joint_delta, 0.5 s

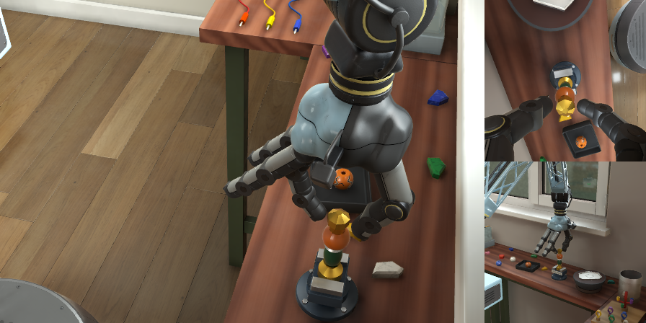R joints 29 38 38 106 -31 47 -138, 700 -1 159, 0 0 -100, -96 28 0, 32, tips 0 -29 176, 30 121 160, 0 26 178, -30 121 160. Torso joints 527. Camera 695 -502 688, -16 72 -68, 98 22 0

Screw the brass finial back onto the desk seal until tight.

R549527569500444521250490t500505500i500503497m500495500r500503497
